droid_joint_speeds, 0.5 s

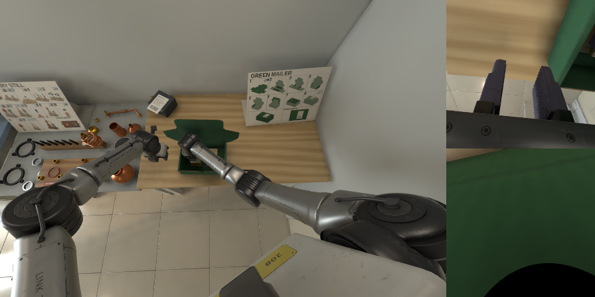R joints 24 -10 -17 58 -2 -85 52, 519 -50 832, -1 0 -100, -54 -84 1, 51. L joints 75 13 -118 65 89 -55 22, 570 91 918, 0 0 -100, -55 -83 0, 34. Torso joints 612. Base. Head -31 69. Camera 207 -29 1655, 31 -19 -93, -52 -85 0

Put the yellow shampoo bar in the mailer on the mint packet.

[0.03, -0.01, 0.00, -0.14, 0.00, 0.11, 0.00, 0.27, 0.00, 0.00, 0.00, 0.00, 0.00, 0.00, 0.00, 0.71, 0.000, 0.000, 0.000, 0.000, 0.00, 0.00]
